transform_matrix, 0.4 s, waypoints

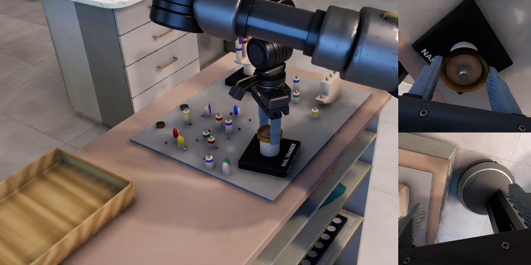R 400 -220 260, 0 0 -100, -68 -73 0, 110. L 395 292 86, 0 0 -100, 96 -27 0, 56. Camera -331 851 708, 74 -38 -56, -51 -86 -8
right matrix: 0.734 -0.680 0.000 0.400 -0.680 -0.734 0.000 -0.220 0.000 0.000 -1.000 0.260; gripper: 0.110
left matrix: 0.269 0.963 0.002 0.395 0.963 -0.269 0.004 0.292 0.004 0.001 -1.000 0.086; gripper: 0.056

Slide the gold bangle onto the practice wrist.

right matrix: 0.734 -0.680 0.000 0.400 -0.680 -0.734 0.001 -0.221 0.000 -0.001 -1.000 0.260
left matrix: 0.269 0.963 0.002 0.395 0.963 -0.269 0.004 0.291 0.004 0.001 -1.000 0.056; gripper: 0.046
